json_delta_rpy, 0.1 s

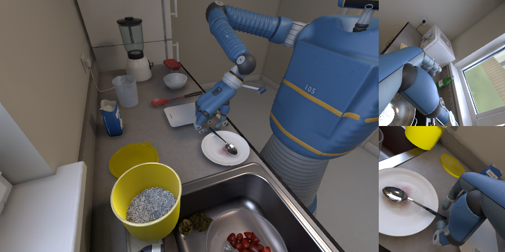R 625 -35 21, 1 -5 -100, 100 10 1, 21, tips 29 42 177, 31 107 179, 11 70 119, -18 65 106. L 665 691 370, 98 10 -18, 13 -98 15, 154, tips 26 17 196, 37 -167 198, 7 -168 200, -22 -169 194. Camera 936 543 574, -26 -73 -63, -94 34 0

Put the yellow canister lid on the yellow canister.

{"right": {"position": {"x": 3.1, "y": -0.8, "z": 12.4}, "rotation": {"roll": -0.6, "pitch": -0.4, "yaw": 0.5}, "grip": 0.20, "thumb": {"thumb_x": -1.8, "thumb_y": -3.0, "thumb_z": 8.8}, "index": {"index_x": -1.0, "index_y": 0.2, "index_z": 6.0}}}
